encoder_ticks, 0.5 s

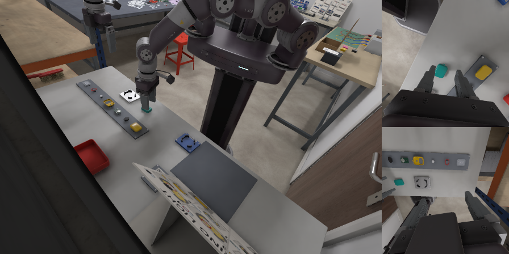R joints 44 27 14 99 0 41 -44, 352 -473 1054, 0 0 -100, 0 -100 0, 94. L joints -51 65 10 60 0 46 -29, 388 -216 907, -1 1 -100, 99 17 -1, 48. Torso joints 800. Base. Camera 864 171 1414, -65 -25 -72, -48 86 14
2551,2356,2205,3169,2047,2510,1546,94,1468,2788,2157,2736,2047,2567,1713,48,800,0,0,2048

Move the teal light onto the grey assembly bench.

2550,2356,2205,3169,2047,2510,1546,94,1445,2847,2147,2683,2043,2567,1577,48,800,0,0,2048
